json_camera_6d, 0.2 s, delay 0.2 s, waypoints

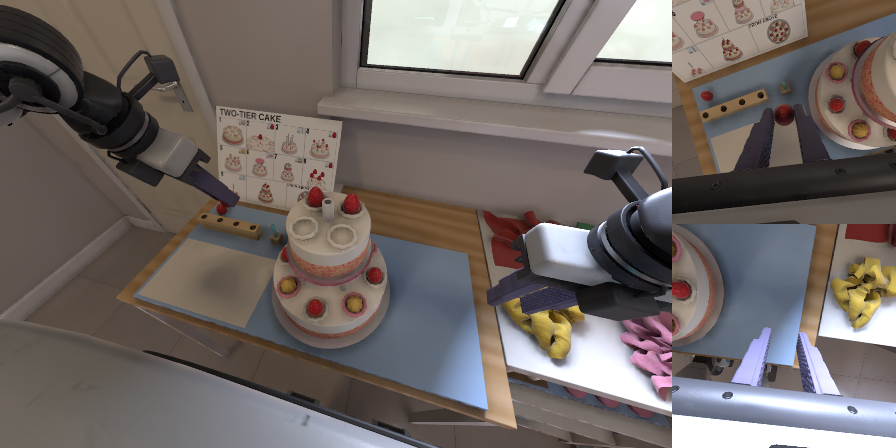R 264 115 337, 5 52 85, 96 20 -18, 36. L -216 -54 432, 19 32 93, 89 35 -30, 29. Base. Camera 553, 0 -66 -75
{"right": {"position": [0.264, 0.115, 0.337], "rotation": [0.260, -0.830, 0.494, 0.964, 0.196, -0.178], "gripper": 0.036}, "left": {"position": [-0.216, -0.054, 0.432], "rotation": [0.419, -0.880, 0.224, 0.889, 0.347, -0.299], "gripper": 0.029}, "base": [0.000, 0.000, 0.000]}

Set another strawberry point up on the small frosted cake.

{"right": {"position": [0.264, 0.115, 0.336], "rotation": [0.260, -0.830, 0.494, 0.964, 0.197, -0.177], "gripper": 0.036}, "left": {"position": [-0.131, -0.047, 0.370], "rotation": [0.545, -0.821, 0.172, 0.801, 0.449, -0.397], "gripper": 0.027}, "base": [0.000, 0.000, -0.001]}
